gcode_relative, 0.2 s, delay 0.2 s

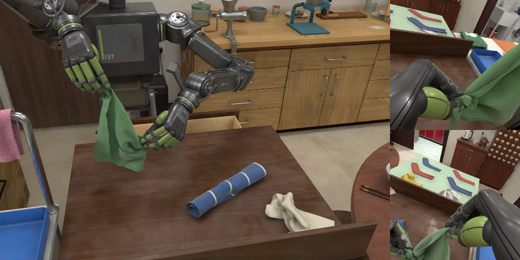R 589 -46 1125, 19 37 -91, 98 0 21, 0, tips 14 41 125, 22 52 126, 3 49 125, -13 47 121, -27 49 109. L 590 43 955, 1 -82 -58, -100 0 -1, 0, tips 14 -36 126, 21 -51 126, 3 -51 128, -13 -47 122, -27 -49 109. Base. Camera 1383 11 1496, -82 17 -54, 20 98 1

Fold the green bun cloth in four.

T1 G91 G1 X0.0 Y0.0 Z0.0 A0.0 B0.0 C0.0 S0.4
T2 G91 G1 X0.0 Y-0.5 Z-0.3 A-0.2 B-0.1 C0.0 S0.0
